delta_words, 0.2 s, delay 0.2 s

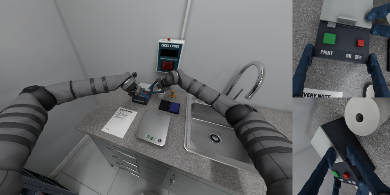R 45 446 633, -52 71 48, 42 70 -58, 25. L -53 455 570, 20 82 54, 94 0 -34, 122. Camera 1437, 0 63 77, 100 0 0

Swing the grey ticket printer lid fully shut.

R left 1 down 3 ccw 2 tipright 1 L close 10
